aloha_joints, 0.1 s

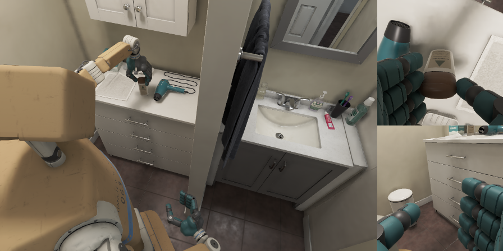R joints 11 3 39 85 -92 -36, 318 1 801, -12 99 -11, 99 11 -9, 59, tips 0 -44 180, 43 41 184, 14 41 184, -14 41 184, -43 41 184. L joints 24 65 46 -123 84 126, 453 767 1015, 10 7 -99, -92 39 -6, 45, tips 0 36 179, 43 -35 183, 14 -35 183, -14 -35 183, -43 -35 183. Torso joints 666. Camera 139 -339 1916, 34 53 -78, 87 -49 5
[0.426, 1.127, 0.809, -2.150, 1.473, 2.192, 0.29, 0.000, 0.036, 0.179, 0.043, -0.035, 0.183, 0.014, -0.035, 0.183, -0.014, -0.035, 0.183, -0.043, -0.035, 0.183, 0.184, 0.058, 0.688, 1.485, -1.597, -0.627, 0.38, 0.000, -0.044, 0.180, 0.043, 0.041, 0.184, 0.014, 0.041, 0.184, -0.014, 0.041, 0.184, -0.043, 0.041, 0.184, 0.666]

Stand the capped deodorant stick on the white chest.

[0.419, 1.110, 0.804, -2.165, 1.450, 2.189, 0.19, 0.000, 0.012, 0.172, 0.043, -0.023, 0.180, 0.014, -0.023, 0.181, -0.014, -0.023, 0.181, -0.043, -0.023, 0.180, 0.186, 0.058, 0.686, 1.486, -1.598, -0.628, 0.38, 0.000, -0.044, 0.180, 0.043, 0.041, 0.184, 0.014, 0.041, 0.184, -0.014, 0.042, 0.184, -0.043, 0.041, 0.184, 0.666]
